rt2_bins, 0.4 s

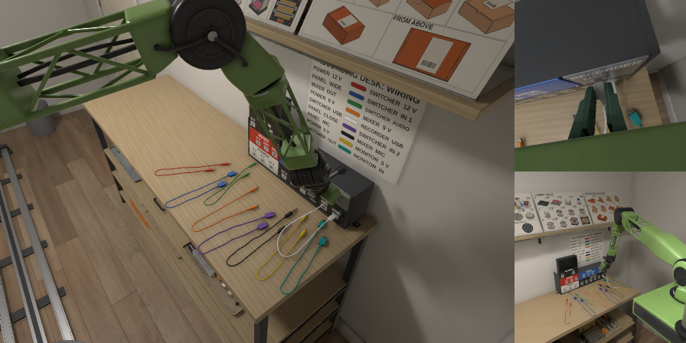R 1091 -186 922, 56 7 -82, 12 -99 0, 16. Base. Camera 484 -691 1676, 41 65 -65, 85 -53 1

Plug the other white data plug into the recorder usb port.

0 133 129 128 128 128 128 255 128 128 128
